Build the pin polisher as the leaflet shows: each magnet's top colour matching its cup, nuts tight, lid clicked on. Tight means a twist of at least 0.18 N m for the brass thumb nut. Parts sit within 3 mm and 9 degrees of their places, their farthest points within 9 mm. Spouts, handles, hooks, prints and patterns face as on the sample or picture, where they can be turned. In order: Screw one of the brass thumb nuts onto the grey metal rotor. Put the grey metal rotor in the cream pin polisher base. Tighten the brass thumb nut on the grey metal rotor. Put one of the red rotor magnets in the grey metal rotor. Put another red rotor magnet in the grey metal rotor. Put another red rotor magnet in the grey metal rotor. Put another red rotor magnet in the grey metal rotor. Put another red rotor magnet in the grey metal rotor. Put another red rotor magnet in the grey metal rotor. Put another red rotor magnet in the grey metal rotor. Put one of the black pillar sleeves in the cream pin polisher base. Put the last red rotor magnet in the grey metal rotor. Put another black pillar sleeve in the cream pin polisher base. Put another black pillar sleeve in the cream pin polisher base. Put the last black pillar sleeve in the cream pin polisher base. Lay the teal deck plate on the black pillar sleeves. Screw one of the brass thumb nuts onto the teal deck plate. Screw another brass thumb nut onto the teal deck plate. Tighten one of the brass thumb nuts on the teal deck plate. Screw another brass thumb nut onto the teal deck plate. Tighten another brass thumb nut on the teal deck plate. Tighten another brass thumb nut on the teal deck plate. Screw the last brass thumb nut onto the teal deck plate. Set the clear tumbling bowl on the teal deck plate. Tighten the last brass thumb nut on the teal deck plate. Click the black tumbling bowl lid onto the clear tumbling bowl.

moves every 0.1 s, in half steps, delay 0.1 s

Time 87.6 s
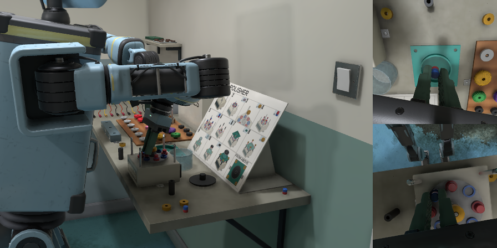C516 R471608554470594485457501590013e515539492 L467599615500600500490500600013e408528662

hold
hold
R500500500
hold
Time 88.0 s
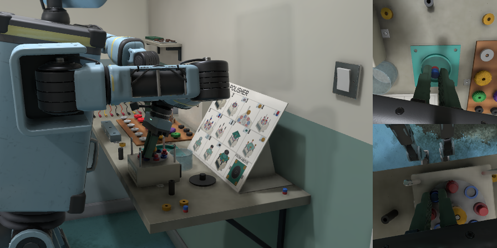C516 R471610554470594485457501590013e515540492 L467599615500600500490500600013e408528662

R500500500500500500508
hold
hold
hold
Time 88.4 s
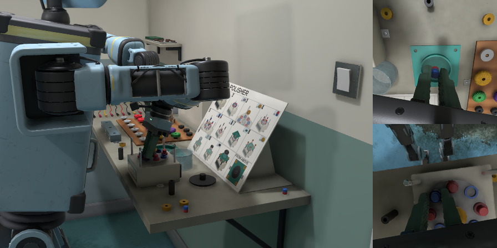C516 R471610554470594485457501590021e515540492 L467599615500600500490500600013e408528662

L500500498
L505496485500498500500
R500496500 L510494467500494500500
R500480500 L516490442500488500500
R505464497500502500500 L521488420500484500500e575476474
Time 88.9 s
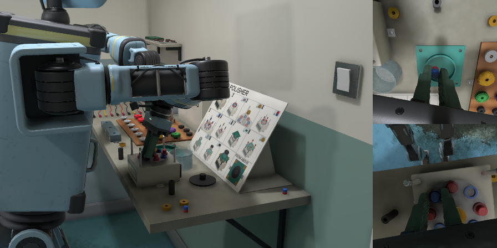C516 R471609554470594485457501590021e515540492 L468598610500600500487500599013e411527661

R525454482500516498500 L526488407498482500500e589472462
R549454464500534498500 L529490399498480500500
R570466445500550498500e523468400 L530496395500480500500
R584478435501560496509 L529502397500480500500
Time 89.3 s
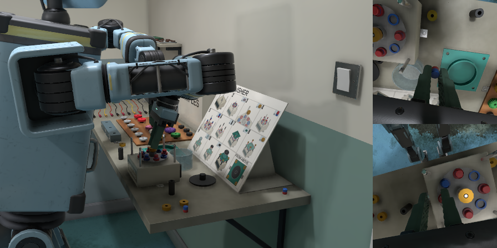C516 R478600548469595491473501596021e518535484 L474596590500600500473500596013e430522654

R591484430501564496500 L525516411498478500500
R593486430499564496500 L518530430498476500500
R594486433497566493500 L511534461498484500500e538512468
R598488437497566493500 L504532488
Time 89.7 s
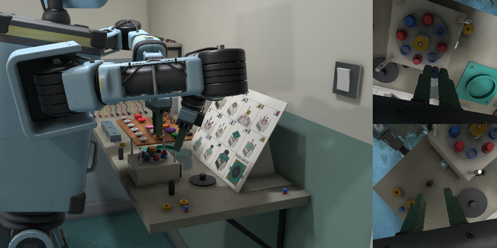C516 R498596533471596506522501598030e520530457 L479601572500600500458500591013e448522641

R604488448497566495500 L500520502
R610494458497568495500e487490445
R617494469497570495500e489488468
R621496480495568495500e496494489
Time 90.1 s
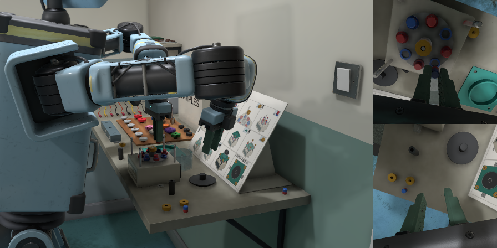C516 R522594523481597517567501574030e517528440 L479604572500600499457500590013e450524639

R623496492495566495500e502496512
R622504498494566497500e510500528
R623502502494566497500e512500540
R621504504494564497500e513504553
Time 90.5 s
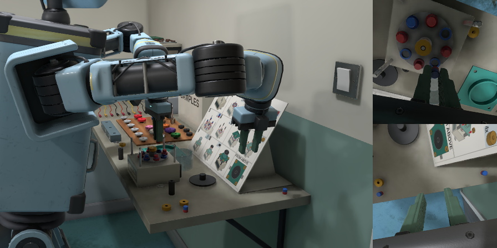C516 R548594521492598520595501531030e517527441 L479604572500600500457500590013e450524639

R615512505494564497500e512510563
R603534503494562497500e511522567
R568572503496538497500e511542555
R531602509500512498500
